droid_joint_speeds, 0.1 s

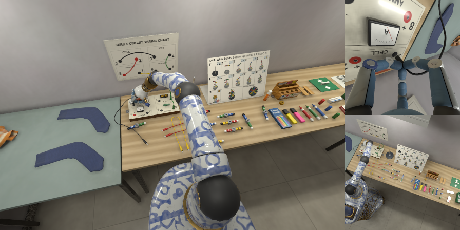R joints 7 78 30 48 13 46 -86, 726 214 68, 17 62 -76, 19 74 65, 5, tips 0 -10 132, 10 5 132, -9 5 132. Torso joints 578. Base. Head -14 53. Camera 12 133 814, 58 -15 -80, -24 -97 0

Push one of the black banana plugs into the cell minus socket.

[0.00, 0.00, 0.00, 0.00, 0.00, 0.00, 0.00, 1.00, 0.000, 0.000, 0.000, 0.000, 0.000, 0.000, 0.000, 0.000, 0.000, 0.000, 0.000, 0.000, 0.00, 0.00, 0.00]
